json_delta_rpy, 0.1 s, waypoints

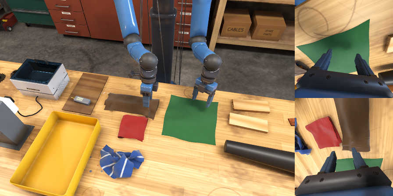R 562 0 985, 20 -3 -98, -98 9 -20, 48. L 492 265 940, 25 -8 -97, 56 82 8, 71. Camera 1181 131 1799, -61 -13 -78, -16 99 -4

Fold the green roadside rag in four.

{"right": {"position": {"x": -1.5, "y": 13.4, "z": -2.7}, "rotation": {"roll": 0.3, "pitch": -0.9, "yaw": -0.5}}, "left": {"position": {"x": 6.2, "y": 6.1, "z": 2.8}, "rotation": {"roll": 0.9, "pitch": 0.7, "yaw": -5.0}}}
